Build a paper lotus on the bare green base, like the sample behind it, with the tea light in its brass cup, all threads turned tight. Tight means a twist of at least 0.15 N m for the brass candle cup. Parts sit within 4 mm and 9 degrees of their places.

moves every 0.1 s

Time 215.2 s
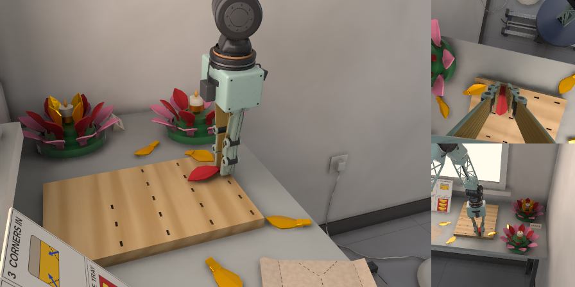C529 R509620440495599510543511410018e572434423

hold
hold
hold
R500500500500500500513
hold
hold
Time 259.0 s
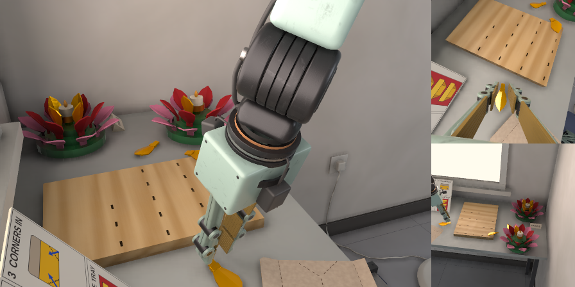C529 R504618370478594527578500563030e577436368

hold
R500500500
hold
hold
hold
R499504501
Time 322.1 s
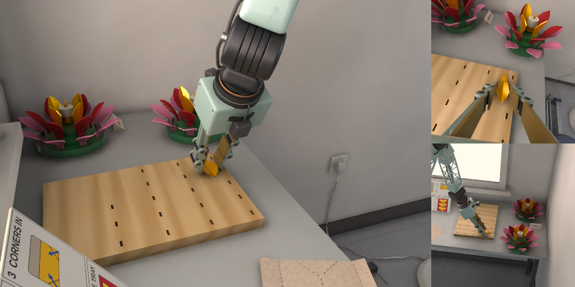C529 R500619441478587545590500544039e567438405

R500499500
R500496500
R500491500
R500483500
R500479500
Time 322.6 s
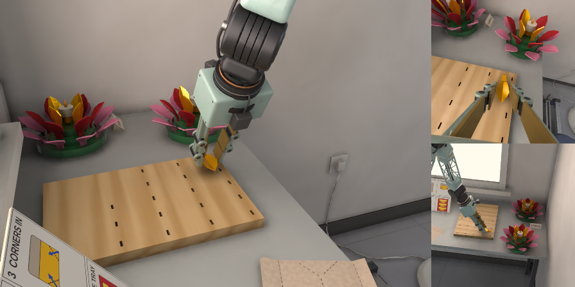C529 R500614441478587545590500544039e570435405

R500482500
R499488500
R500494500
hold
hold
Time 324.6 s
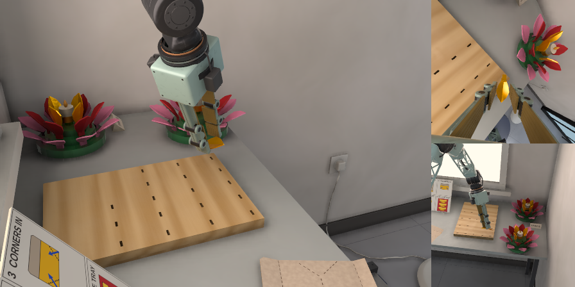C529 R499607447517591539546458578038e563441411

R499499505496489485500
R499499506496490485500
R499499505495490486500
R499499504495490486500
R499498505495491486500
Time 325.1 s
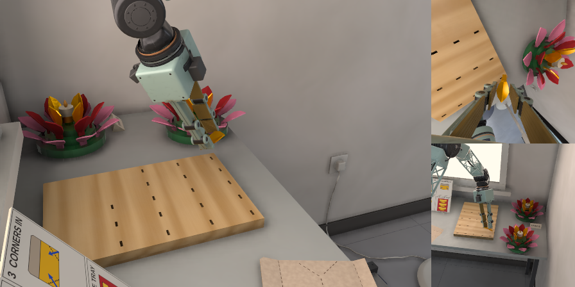C529 R498606449534587535517457589038e555450414

R499499504494491486500
R500499505494490486500
R499499505494490486500
R499499505493491486500
R499499505492491486500
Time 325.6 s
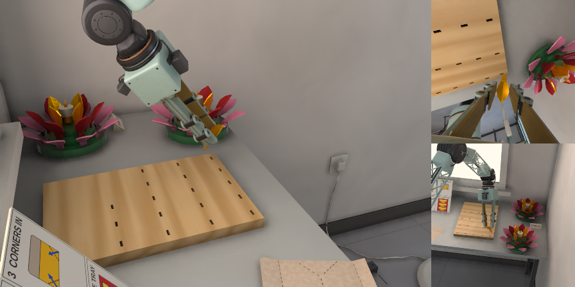C529 R497605452550580532490469595038e547461418

R499499505492491486500
R499499505492492486500
R499499505492492487500
R500500505492492487500
R500503505492493487500
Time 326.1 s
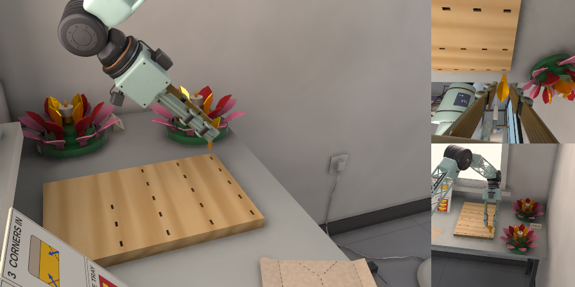C529 R497604454564571528469491595038e538473421

R499507505493494488500
R500512503495496492500
R500514501
R500509501
R500503500
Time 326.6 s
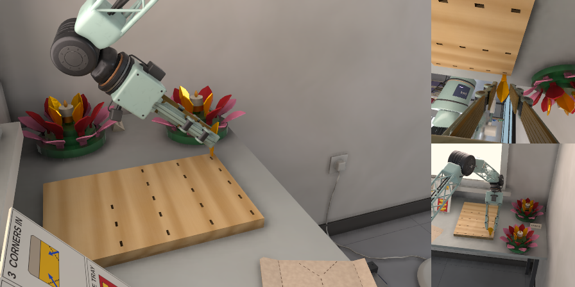C529 R496609455570566527464500593038e533483423

hold
hold
hold
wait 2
R500502500
R500504500
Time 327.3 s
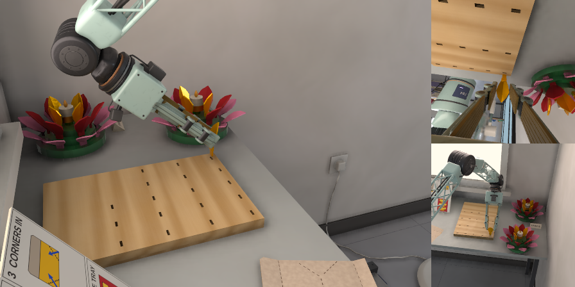C529 R497609455570567527464500593038e533483423

R500506500
R500506500
R499507500
R499507500
R500507500
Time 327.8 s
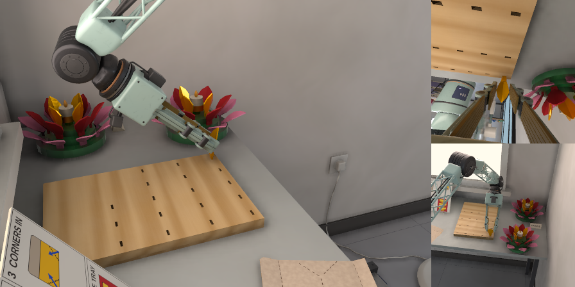C529 R496613455570566527464500593038e531486423

R500505500
R500503500
R500502500
hold
hold
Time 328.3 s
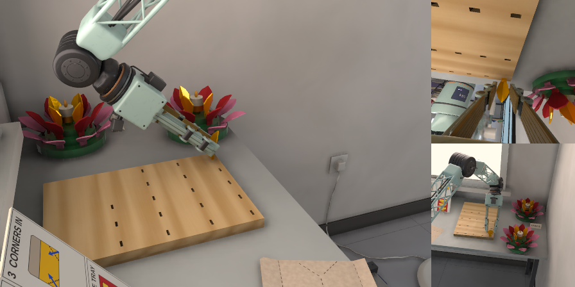C529 R496615455570567527464500593038e531487423

hold
R500499500499500502500
R501499500498500505500
R502497501497500509500
R502497501495499513500
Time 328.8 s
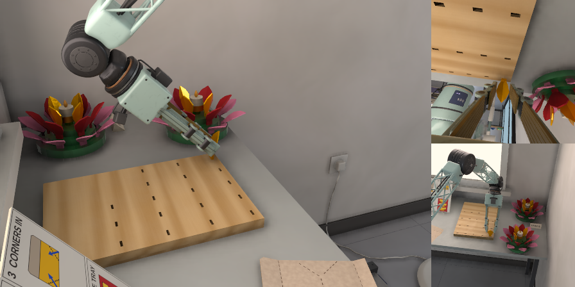C529 R497614455563573525464499593039e534481424

R502497501493499516500
R502497500493500517500
R502497501493501518500
R502496501493501518500
R503496501493500518500
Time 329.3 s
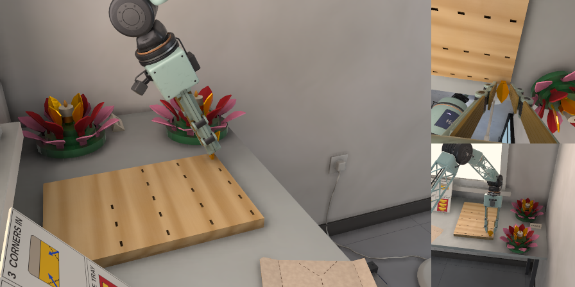C529 R498613456537592515464499593039e550457428

R503497501493500518500
R503498501493500518500
R503498501492500517500
R503498501492500517500
R503499502493500517500
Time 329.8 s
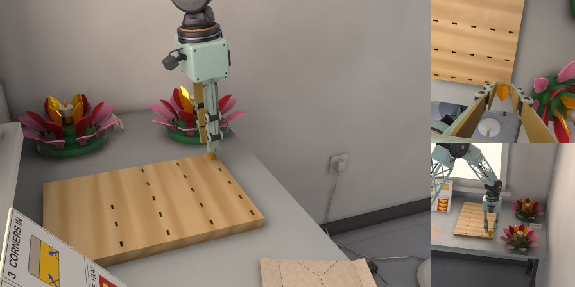C529 R500613456505600502463500593039e568440435

R503499501493500517500
R503500501493500516500
R502500501494500514500
R501500501495500511500
R501497501496500508500
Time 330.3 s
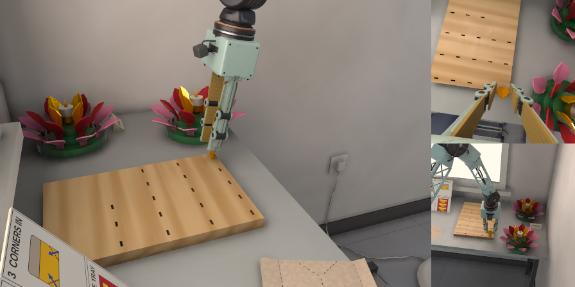C529 R501612457479598493463499593039e580432441

R501493501
R501486500499500501500
R500481500
R500481500499500500500
R499485500
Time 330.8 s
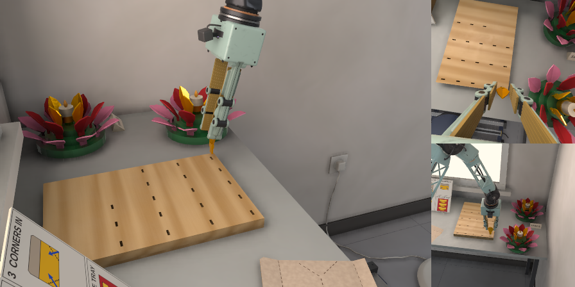C529 R501604457477597491464500593038e586427441

R500491500
hold
hold
hold
hold
R500494501
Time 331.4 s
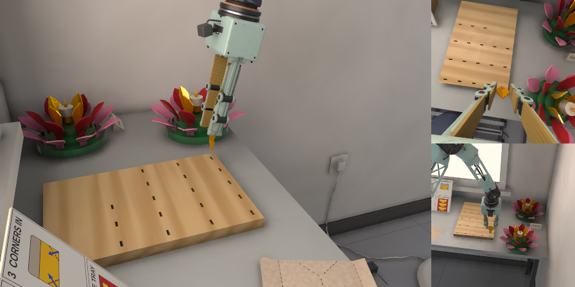C529 R501602457477597491463500593039e588426440

R499485504500499500500
R499471508501498500500
R498461513501496500500
R498457521500493499500
R496462532501490498500
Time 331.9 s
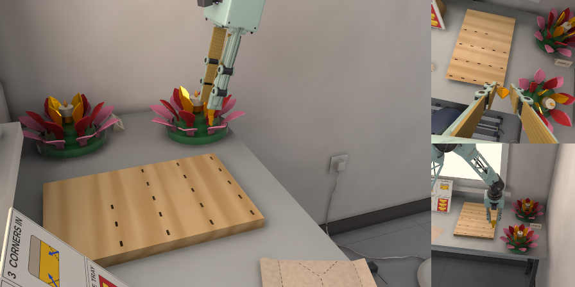C529 R501586463477597490457499590039e597420440

R495472542501487498500
R494483548501484499500
R493494553501483499500
R493500554502483499500
R493502555502483499500
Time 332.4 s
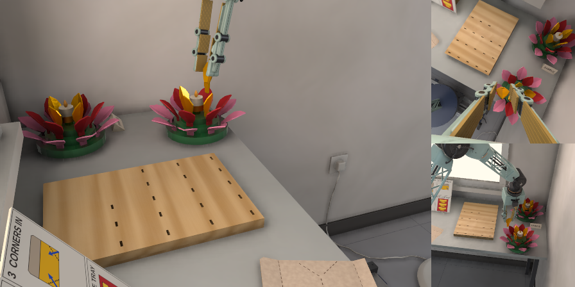C529 R497577489484598486433499574039e595425454

R493504554502483500500
R494516548501485500500
R495529539501488500500
R496540526502493500500
R499541513502496501500
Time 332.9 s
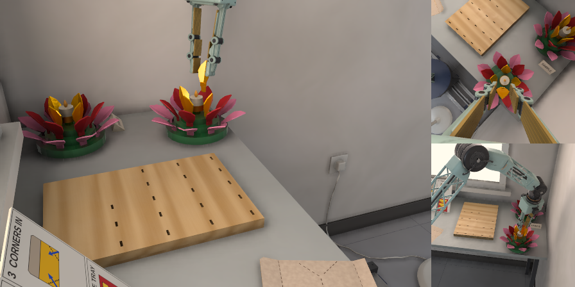C529 R494587512489598482416501555038e585440471

R500533505
R500522502
R500510500
hold
hold
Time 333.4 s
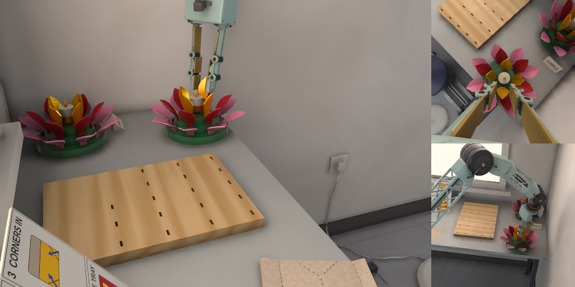C529 R494598514488598483416499554039e581444474

hold
hold
hold
hold
R500503500
R500505500
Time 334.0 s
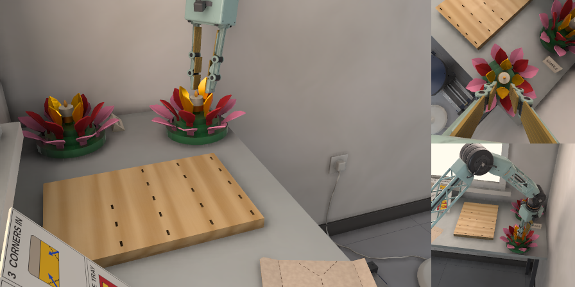C529 R494598514488598484416499554038e581444474

R500506500
R500505500
R500507500
R500508500
R500507500
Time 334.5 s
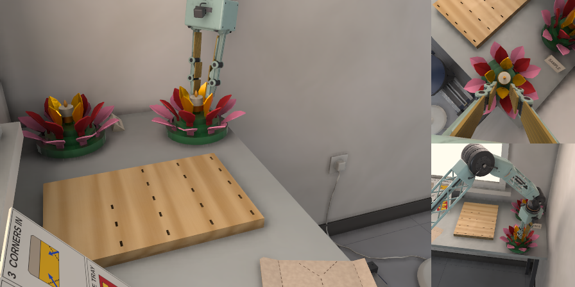C529 R494602514488598484416499554039e580446475

R500506500
hold
R501502500
hold
hold
hold
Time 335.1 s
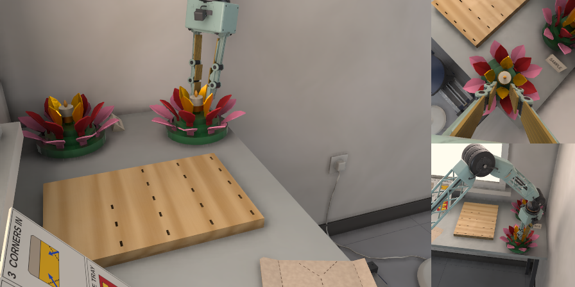C529 R494603514488598484416499554038e579446475

R500500500500500500507
hold
hold
hold
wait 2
R500494501
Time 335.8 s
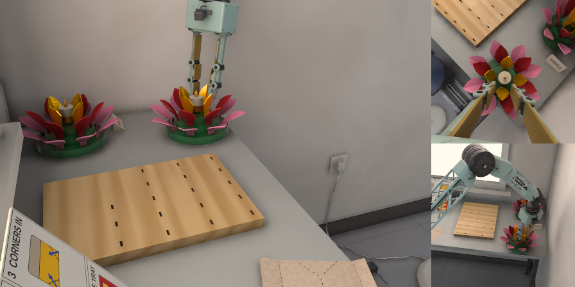C529 R494603514488598484416499554046e579446475

R501486502500500500503
R503474502
R501466501501500499522
R496461494503500497500
R489462485505500496531
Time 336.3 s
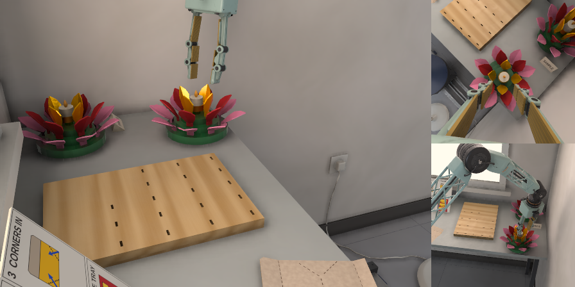C529 R494589514489598486416499554067e584440470

R485462479507500495500
R485464478507500494528
R485468478506500494500
R487473482505500495513
R491480487504499497500
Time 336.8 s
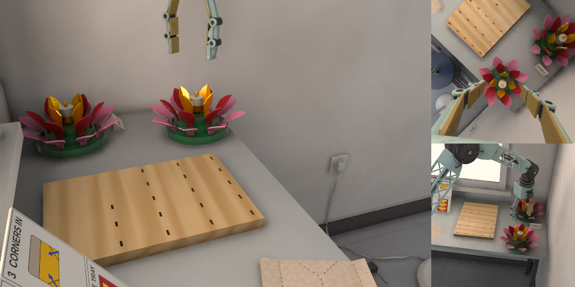C529 R487570502498600498416500554110e583434456

R494487492502499498500
hold
R498500499
R500500500
hold
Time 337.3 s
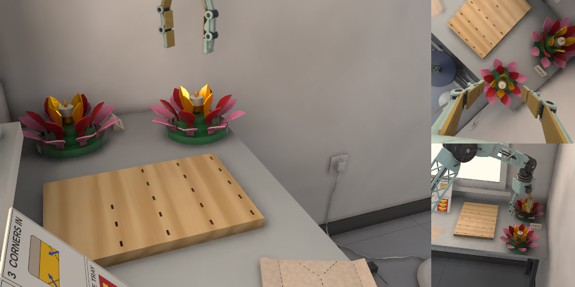C529 R485567500500600500415500553110e582434453

hold
hold
hold
hold
hold
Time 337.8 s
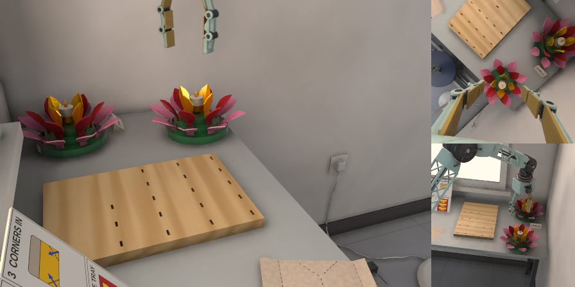C529 R485567500500600500415500553110e582434453

hold
hold
hold
hold
hold
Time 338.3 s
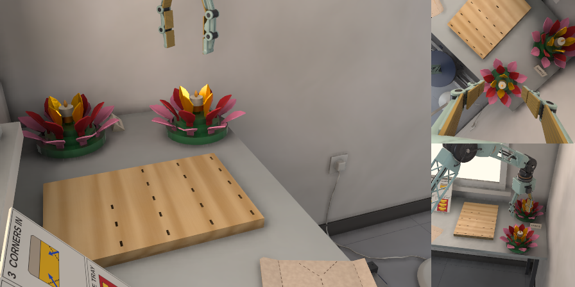C529 R485567500500600500415500553110e582434454

done
